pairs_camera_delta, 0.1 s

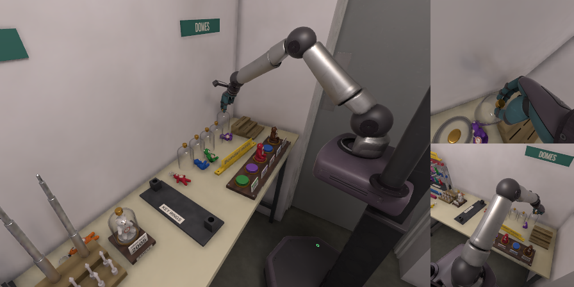R 50 -199 1207, -14 84 52, -13 -54 83, 16, tips 15 31 125, 23 62 125, 6 61 126, -10 40 61, -21 40 55. Base. Camera 1499, 0 -84 -54

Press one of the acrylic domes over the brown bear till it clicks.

position x=+48 y=-20 z=-45 rotation rx=-0.1 ry=+0.0 rz=-0.1 grip=-15 thumb thumb_x=+0 thumb_y=+5 thumb_z=-1 index index_x=+0 index_y=-2 index_z=-1 middle middle_x=+0 middle_y=-3 middle_z=-1 ring ring_x=+0 ring_y=+1 ring_z=-1 little little_x=+0 little_y=-1 little_z=+1
